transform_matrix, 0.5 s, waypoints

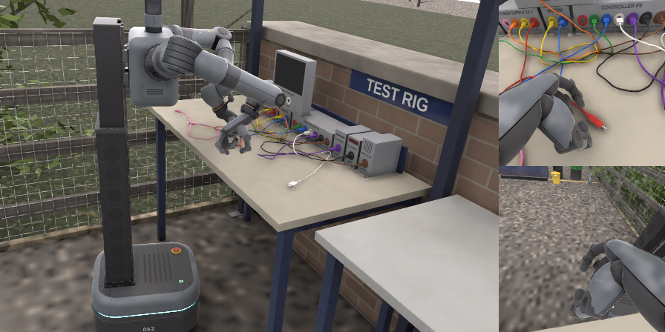R 279 -436 990, 4 -47 -88, -97 19 -15, 18, tips 17 23 108, 26 71 109, 6 44 75, -13 40 67. L 392 17 867, 15 -46 -88, -72 -66 23, 12, tips 17 -26 107, 26 -67 109, 6 -44 75, -13 -40 67. Base. Camera -25 -1766 1568, 24 88 -41, 97 -23 7
right matrix: -0.235 -0.971 0.044 0.279 -0.862 0.187 -0.471 -0.436 0.450 -0.148 -0.881 0.990; gripper: 0.018; thumb: 0.017 0.023 0.108; index: 0.026 0.071 0.109; middle: 0.006 0.044 0.075; ring: -0.013 0.040 0.067
left matrix: 0.683 -0.716 0.146 0.392 -0.595 -0.661 -0.457 0.017 0.423 0.225 -0.878 0.867; gripper: 0.012; thumb: 0.017 -0.026 0.107; index: 0.026 -0.067 0.109; middle: 0.006 -0.044 0.075; ring: -0.013 -0.040 0.067
base: 0.000 0.000 0.000

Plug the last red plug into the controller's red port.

right matrix: -0.235 -0.971 0.044 0.279 -0.862 0.187 -0.471 -0.436 0.450 -0.149 -0.881 0.990; thumb: 0.017 0.022 0.108
left matrix: 0.621 -0.778 0.099 0.395 -0.661 -0.587 -0.468 0.018 0.422 0.224 -0.878 0.868; gripper: 0.013; thumb: 0.018 -0.025 0.107; index: 0.025 -0.067 0.109; middle: 0.006 -0.043 0.075; ring: -0.013 -0.040 0.066
